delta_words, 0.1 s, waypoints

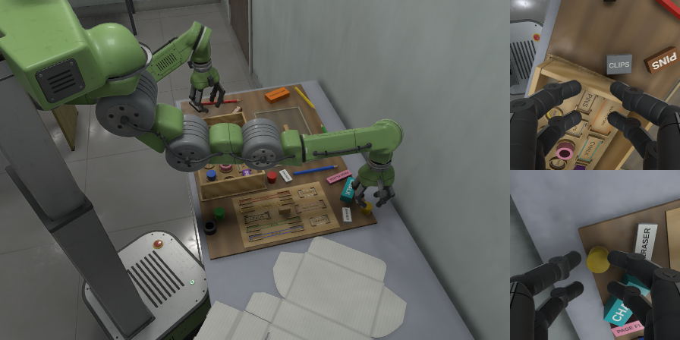R 340 890 684, 8 100 0, -100 8 2, 26, tips 19 -21 147, 18 21 147, -18 21 146, -18 -21 147. L -161 828 1051, 3 100 2, 80 -4 59, 28, tips 19 23 146, 18 -22 146, -18 -22 147, -18 22 147. Base. Camera 964, 0 74 67, 100 0 0

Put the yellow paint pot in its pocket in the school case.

R up 1 open 1t500499500i500501500m500500500r500500500 L left 30 away 40 ccw 1 tipleft 1 open 1t500499501i500500500m500500500r500500500 B500500500
